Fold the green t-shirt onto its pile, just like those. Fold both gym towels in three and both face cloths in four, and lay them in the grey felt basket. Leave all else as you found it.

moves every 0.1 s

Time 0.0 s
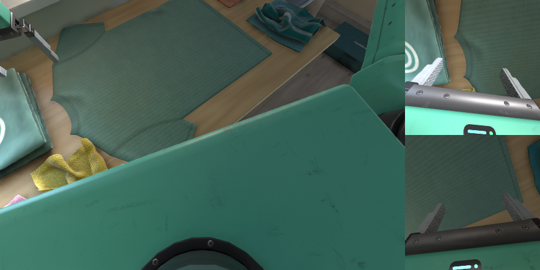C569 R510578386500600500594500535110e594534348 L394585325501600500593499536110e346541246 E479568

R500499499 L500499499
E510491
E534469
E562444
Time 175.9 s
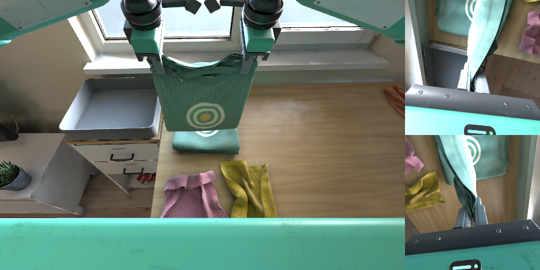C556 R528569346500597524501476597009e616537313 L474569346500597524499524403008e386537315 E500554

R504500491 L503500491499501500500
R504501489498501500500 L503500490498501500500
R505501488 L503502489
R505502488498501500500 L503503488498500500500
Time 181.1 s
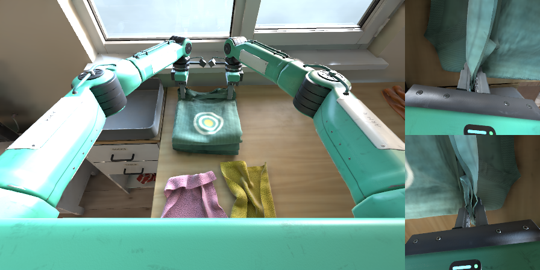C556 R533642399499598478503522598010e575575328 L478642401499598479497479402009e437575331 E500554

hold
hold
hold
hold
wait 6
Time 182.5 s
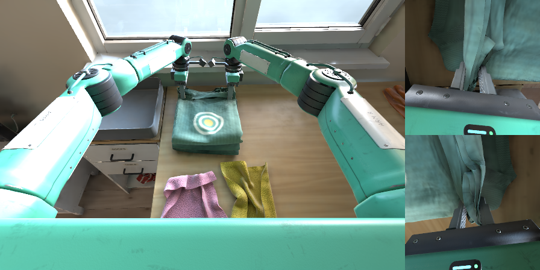C556 R533642400500599484503516599035e577573327 L478642402499599484497484401035e433574330 E500554

R500496506508500500500 L500495505508500500500
R501496508510500500500 L500495508510500500500
R500498505507500500500 L500499505507500499500
R500499502503500500500 L500499502503500499500
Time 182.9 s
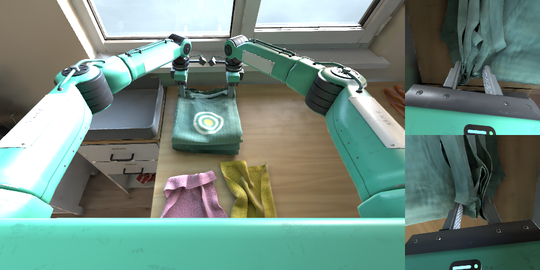C556 R533641403500600495503505600040e582572327 L478641405500600494496494400040e428572330 E500554

R500499501503500500500 L499499501502500500500
R500498501504500500504 L499499501504500500503
R500498502505501500500 L500498501505500500500
R499498503505500500500 L500498502506500500500
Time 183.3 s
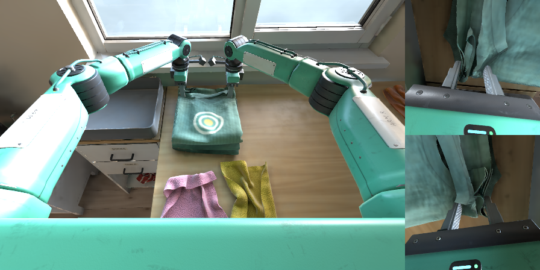C556 R534641404500600500504500600044e584572326 L478640406500600499497499400044e426572330 E500554

R500498504507500500500 L500498505507500500500
R501498505509500500503 L499498506508500500504
R501497507510500500500 L501497506510500499500
R500497508510500500500 L500497507511500499500
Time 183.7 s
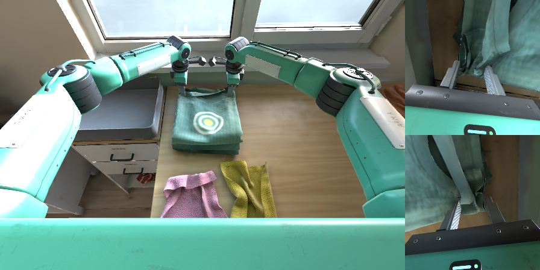C556 R534640408501599514504485599047e588572326 L478640409500599514497514401048e421571329 E500554

R500497509511500499500e504498499 L499497509511500500500
R500497509512500499500e504498500 L500497510511500500500
R500497510512500500500e505498499 L501497510512500499500
R500498511511500500500e502502499 L500497510512500499500
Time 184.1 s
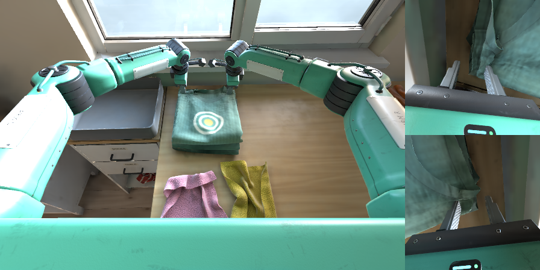C556 R534639413502595531503468595047e592570325 L479639414501595531497531405047e417571329 E500554

R500496509510500500500e502503499 L500497509511500500500
R500496506509500500500e503501499 L500496507509500500500
R500491502 L500491501
R500483497 L499484497e498491501
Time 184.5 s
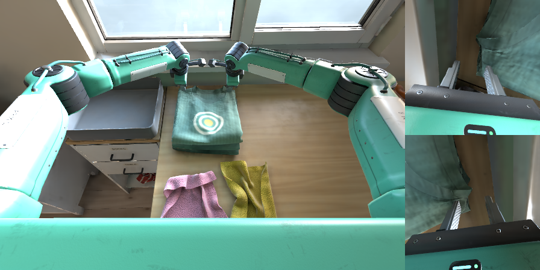C556 R534636415502591541503459591047e594570324 L478636416501591540497541409048e414570328 E500554

R500477494499500500500 L500478494499500500500
R500476493498500500500 L500475493498499500500
R500479492497500500500 L500478492497500500500
R500482492497500500503 L499482492497500500503
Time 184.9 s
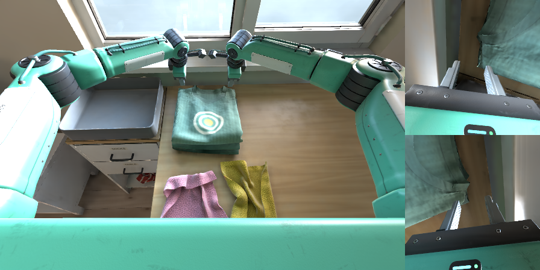C556 R534627412502593538503462593048e596565324 L478626414501593538497538407050e412564328 E500554

R501483491497500500500 L498483491497500500500
R502483489497500500500 L498483489497500500500
R502484487497500500500e505490498 L497484487497500500500
R502485486498500500503 L497485486497500500500
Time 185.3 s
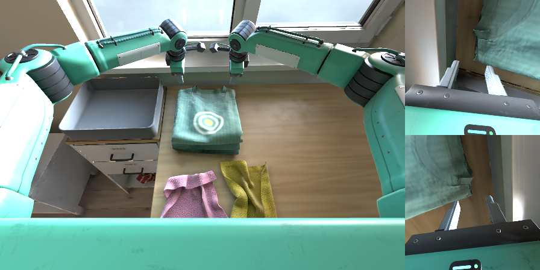C556 R534620407501594534503466594053e599562323 L477620409501594533497533406051e409561327 E500554

R502485485497500500500 L496485486498500500500
R503486484497500500500 L496486484498500500505
R504487483497500500500 L496487483497500500500
R504488483497500500504 L496489483497500500500
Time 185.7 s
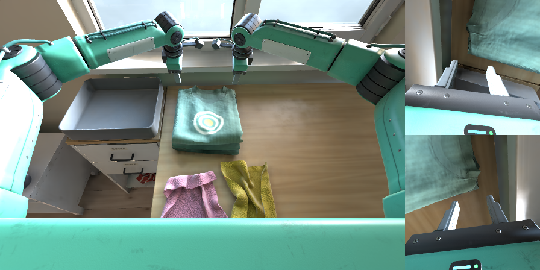C556 R536614401501595530504470595057e603558321 L476614403501595530497530405056e404558326 E500554

R504489484498500500500 L495490484497500500500e493493498
R503491484498500500500 L495491484497500501503
R503493486498500500500 L497492486
R503495488498500500503 L497494488499500500500
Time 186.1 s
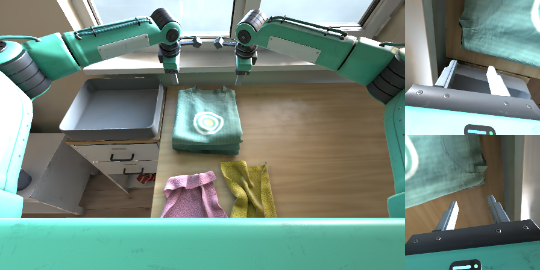C556 R537612395501596527504473596057e607557320 L474611397500596527497527404059e400556325 E500554

R502495490 L497495490
R502496492499500500500 L498496492499500500500
R501497494 L498497494
R500498495 L499498496499500500500
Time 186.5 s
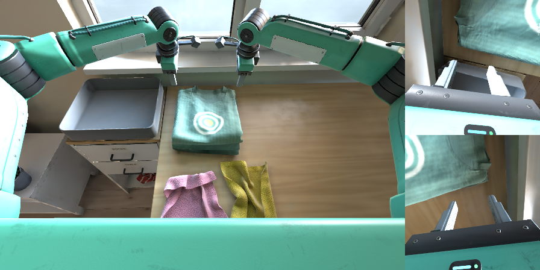C556 R538610392501597526504474597060e609556318 L473610394500597526497526403059e398555324 E500554

R500499497
hold
hold
hold
B500497500
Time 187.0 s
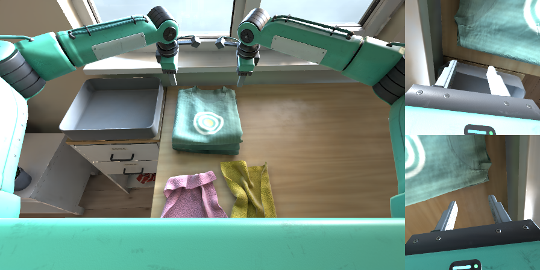C556 R538610391501597526504474597060e610556318 L473610394500597525497525403059e398555324 E500554

B500493500
B499488500
B499483500
B499477501
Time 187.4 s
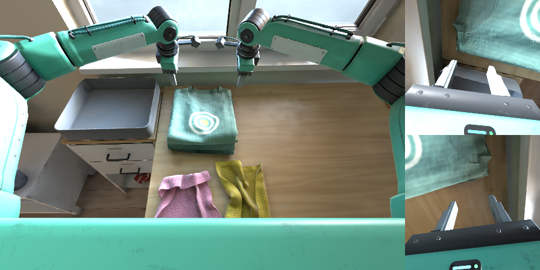C556 R538610391501597526503474597060e609556318 L473610394501597525497525403059e397555324 E500554

B499472501
B498468501
B498464500
B498460500
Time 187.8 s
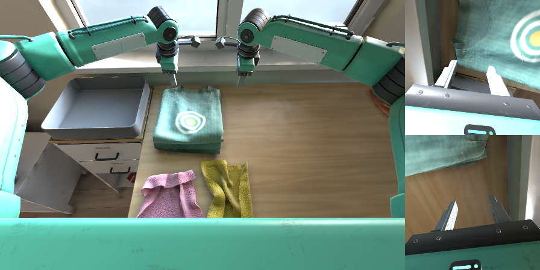C556 R538610391501597526503474597060e610556318 L473610394501597525497525403059e398555324 E500554

B498456501
B497451501
B497447501
B497445501
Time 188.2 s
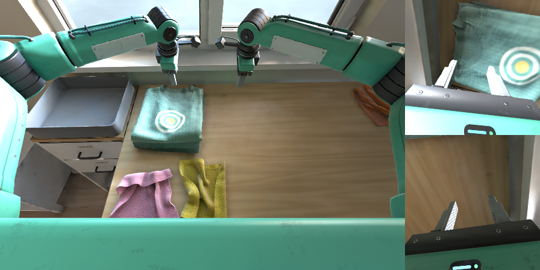C556 R538610391501597526504474597060e607556318 L473610394500597525497525403059e395555324 E500554

B497442501
B497438501
B497435501
B497434501
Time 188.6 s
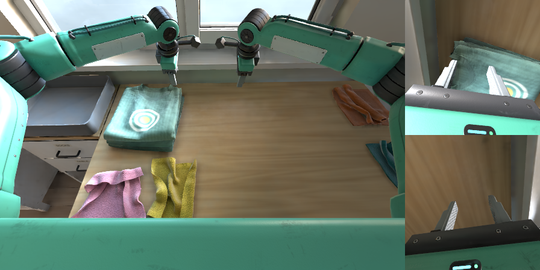C556 R538610391501597526504474597060e606556318 L473610394500597525497525403059e394555324 E500554

B497432501
B497431501
B496429501
B496428501
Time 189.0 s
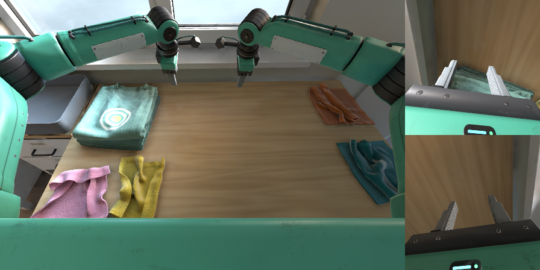C556 R538610391501597526504474597060e606556318 L473610394500597525497525403059e394555324 E500554

B496428501
B496428501
B496428502
B497428502
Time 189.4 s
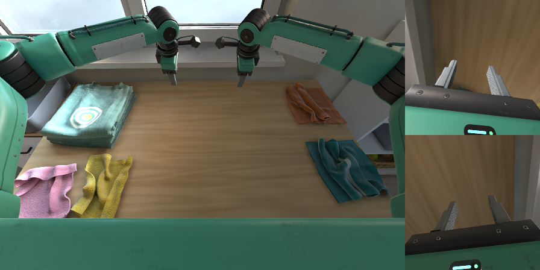C556 R538610391501597526504474597060e606556318 L473610394500597525497525403059e394555324 E500554

B497429501
B497430501
B496432501
B496434501
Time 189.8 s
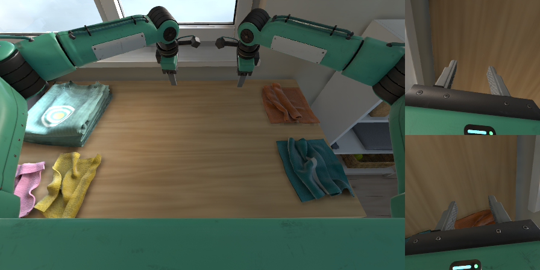C556 R538610391501597526504474597060e606556318 L473610393500597525497525403059e394555324 E500554

L499499498 B497436501
B497439501
B497442501
B497445501
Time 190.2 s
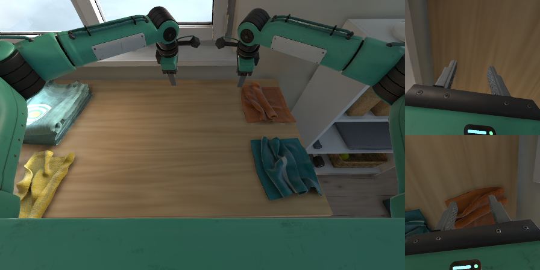C556 R538610391501597526504474597060e609556318 L473610393500597525497525403059e398555324 E500554

B498448501
B498452501
B498456501
B498461500
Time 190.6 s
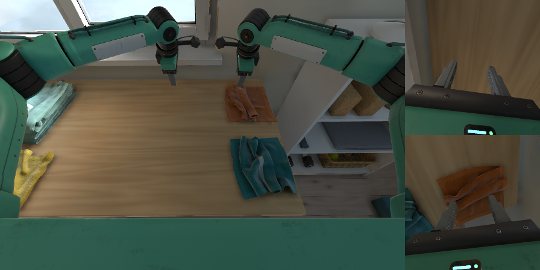C556 R538610391501597526504474597060e607556318 L473610393500597525497525403059e395555324 E500554

B498465500
B498469501
B498473501
B499478500
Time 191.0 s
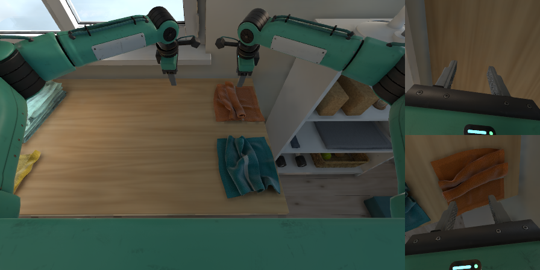C556 R538610391501597526504474597060e608556318 L473610393500597525497525403059e396555324 E500554

B499484500
B500489500
B500494500
hold
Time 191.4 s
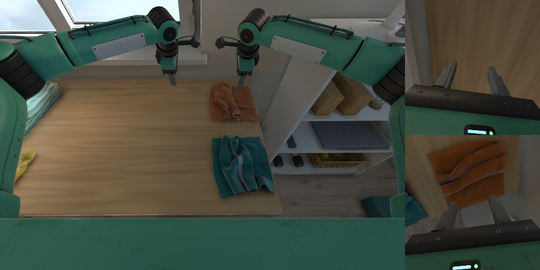C556 R538610391501597526504474597060e609556318 L473610393500597525497525403059e398555324 E500554

hold
hold
hold
hold
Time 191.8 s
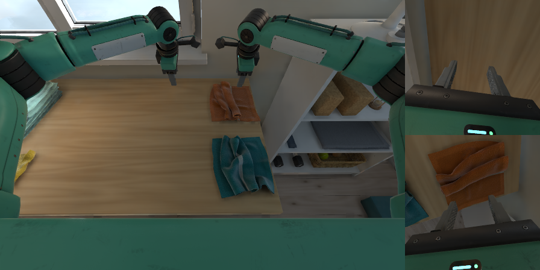C556 R538610391501597526504474597060e610556318 L473610393500597525497525403059e398555324 E500554

R501499497 L501499497500500500503
R501499494500500500503 L503499495500500500505
R503499490499500500500 L506499491499500500500
R504500487498500500504 L509500487499500500503
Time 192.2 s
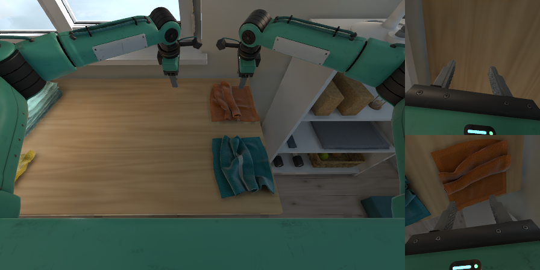C556 R539610388501597525504475597067e611556317 L475610391500597524497524403067e398555324 E500554

R506501483498500500500 L512500482498500500500
R507501478498499500505 L514501478497500500505
R509502474497499500500 L517502475497499500500
R510504471496500500505 L519504471497499500505
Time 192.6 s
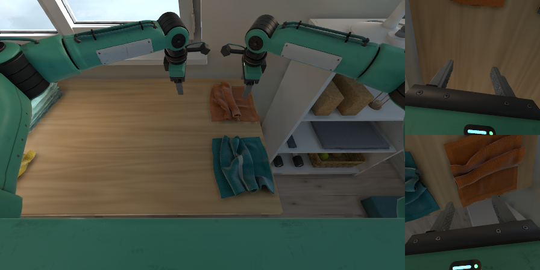C556 R542612379501598521503479598077e617557314 L482611381500598520498520402076e400556325 E500554

R510506469496500500500 L521506469497500500500
R510507468496499500504e516502489 L521507467496500500505e510502503
R510509468496499500500e516502488 L520508467496499500500
R510510469496500500504e514503489 L520509468496499500505
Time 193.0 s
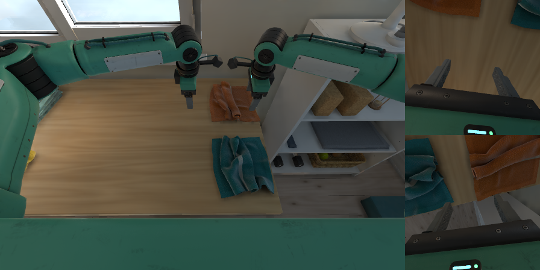C556 R547616365500599515502485599085e625558308 L491615367500599515498515401086e403557326 E500554

R509511470495500500500 L520511468496500500500
R509511470495499500504 L518512468496500500504
R508512470496499500500 L517512469496500499500
R508514471496500500503 L517513469496500499504
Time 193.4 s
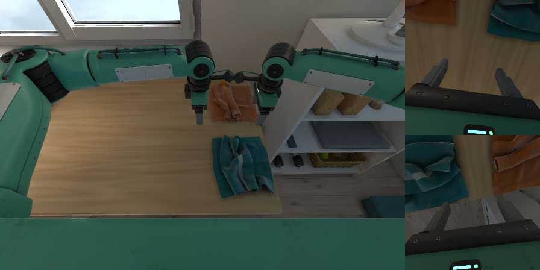C556 R551621352500600509501491600092e631560303 L499620353500600509499509400094e408560328 E500554

R508514472496500500500 L516514469496499500500e512509503
R508514473495499500503 L515515469496499500504e513508503
R508514473495499500500 L515515470496500500500
R507515473496499500503 L514515470496500500504
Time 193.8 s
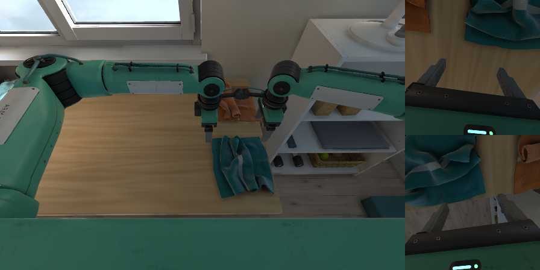C556 R554628340500600502500498600098e636564297 L506627340500600503499503400102e413565329 E500554

R507516473 L514515470497500500500
R506517472499500500500 L514517468498500500504
R506520471 L513519466
R506523474 L512522467
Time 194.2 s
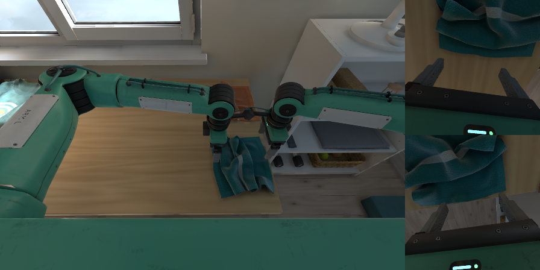C556 R557635329500600500500500600098e641567291 L512634327499600500500500400107e420571330 E500554

R504524482 L509523475
R502523490500500500503e501507497 L506524484
R500521496 L502523492
R499519499 L499522497
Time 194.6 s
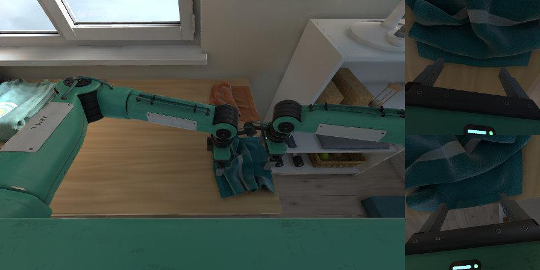C556 R558647324499600500500500600101e642571289 L515646319499600500500500400107e424578329 E500554

R499517499 L499519499500500499500e500508498
R499513499 L500514499
R499508499 L500509500
R499504499 L499506500
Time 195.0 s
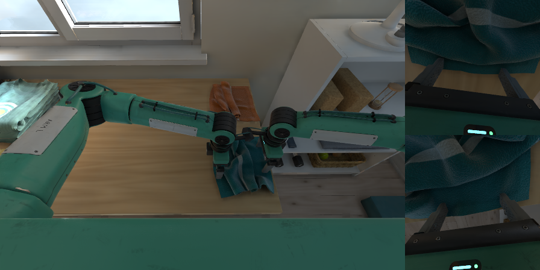C556 R558653324499600500500500600101e641574289 L515653320500600500500500400107e424582328 E500554

hold
L499500499
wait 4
L498499499
hold
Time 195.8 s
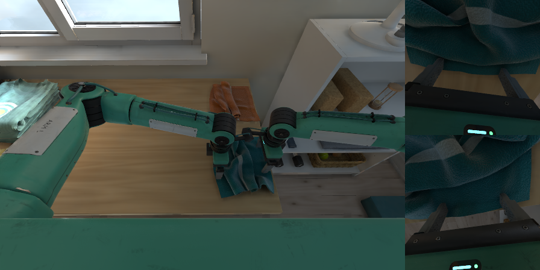C556 R558653324499600500500500600101e641574289 L515653320500600500500500400107e424582328 E500554

L499499500
hold
R499499500
L499500499
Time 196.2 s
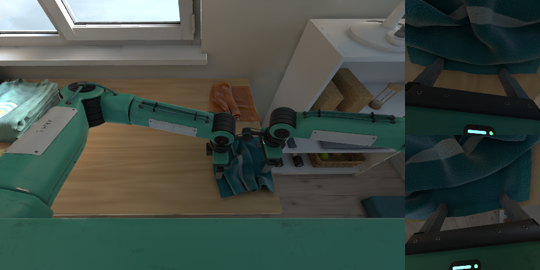C556 R558653324499600500500500600101e641574289 L515653320500600500500500400107e423582328 E500554

R499503499500500499500 L499503498
R498506499 L499506498
R498506500 L500505499
R499504500 L500503499
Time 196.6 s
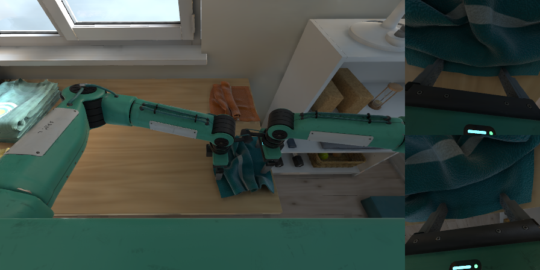C556 R558655324500600500500500600101e640575290 L515655320500600500500500400106e424583328 E500554

L499503500
R499502499 L499503500
L499502500500500500500
hold
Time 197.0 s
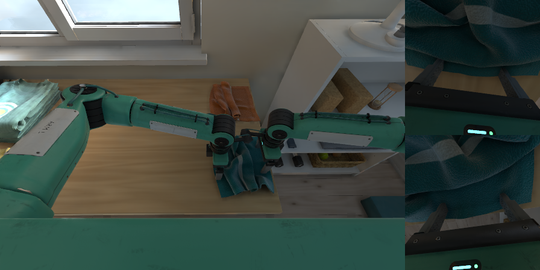C556 R558655325500600500500500600101e640575290 L515655320500600499500499400106e424583328 E500554

R499502500 L498503500
R498502500 L496502500
R497502501 L492502501
R495501502 L488502502
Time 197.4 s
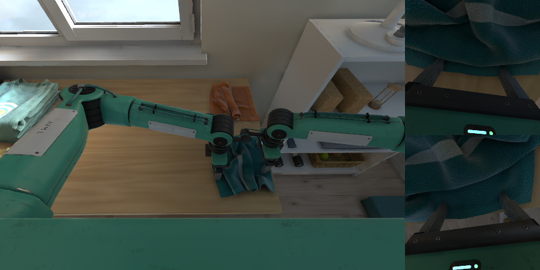C556 R558655325500600500500500600101e640575291 L514655320500600500500500400107e422583328 E500554

R493501502 L483502503
R492502502 L480502504
R491502503 L477502504
R490502503 L474502504
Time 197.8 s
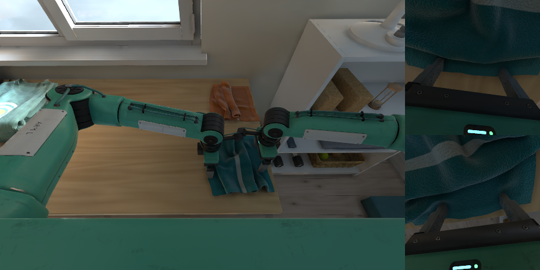C556 R555655326501600500500500600101e638576293 L506655321500600500500500400107e415583327 E500554

R489502504 L471503505
R489502504 L470503505
R488502504 L470502505
R488502504 L471503505
